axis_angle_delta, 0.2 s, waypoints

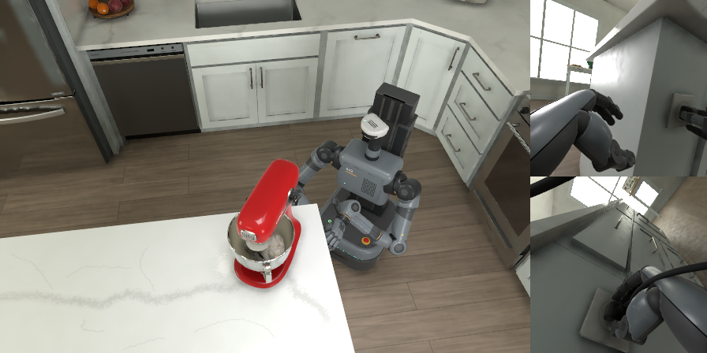R 631 -137 700, 77 63 6, 63 -76 -16, 31, tips 12 24 123, 26 69 125, 6 73 125, -14 61 121. L 533 3 663, 70 -47 -54, -71 -59 -40, 55, tips 17 -11 124, 27 -83 124, 6 -83 124, -16 -83 121. Base. Camera 1444 398 2255, -52 -39 -76, -58 81 -2

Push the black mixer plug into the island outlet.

right position: -2.1 -1.6 -0.5; rotation: -0.79 0.37 -0.50 0.6; gripper: 5.2; thumb: 0.4 -1.2 0.1; index: 0.1 1.1 -0.1; middle: 0.0 1.2 -0.1; ring: -0.1 1.6 0.0
left position: -0.5 0.8 0.4; rotation: -0.63 0.51 0.58 2.5; gripper: 5.6; thumb: 0.0 0.0 0.0; index: 0.0 0.0 0.0; middle: 0.0 0.0 0.0; ring: 0.0 0.0 0.0
base: 0.0 0.0 0.0
